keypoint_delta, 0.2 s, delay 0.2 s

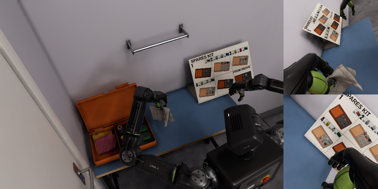R 416 1047 968, -5 100 4, -47 -5 88, 46, tips 15 17 124, 21 77 125, 4 77 125, -12 78 122, -28 80 109. L -28 943 842, 0 100 1, -66 1 -75, 0, tips 16 -39 123, 21 -54 125, 5 -53 124, -13 -49 122, -27 -51 110. Base. Camera 1152, -10 69 71, 99 15 0

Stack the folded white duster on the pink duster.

R500500500502500496498500504t500500500i500500500m500500500r500500500l500500500 L419494473506500497499500502t501490496i499508497m500502499r500500500l500500500 B500500500
